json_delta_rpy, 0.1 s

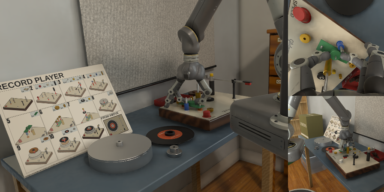R 507 106 71, 3 3 -100, 65 76 5, 26, tips 0 -27 158, 30 95 176, 0 22 160, -30 95 176. Base. Camera -485 604 390, 93 -28 -24, -31 -95 -9

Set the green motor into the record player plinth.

{"arm": {"position": {"x": -1.5, "y": -0.3, "z": 0.4}, "grip": 0.07}}
